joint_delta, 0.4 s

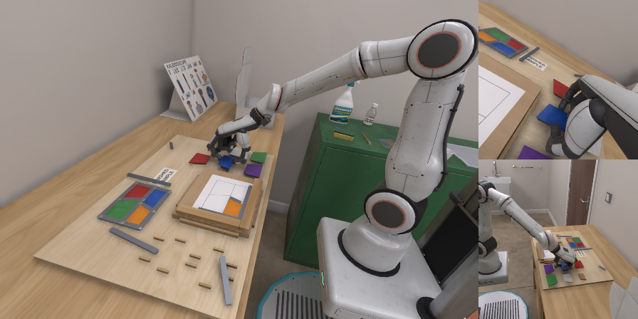R joints 34 4 121 37 40 -75, 549 -185 25, 1 12 -99, 100 -3 1, 21, tips 24 37 155, 24 96 156, 9 61 97, -14 57 87, -30 57 78. Torso joints 401. Base. Camera 391 541 484, 13 -85 -51, -97 -22 12

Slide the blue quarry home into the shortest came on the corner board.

R500488489470520524485t500505498i501495498m501501494r500501495l500502495 B500500500
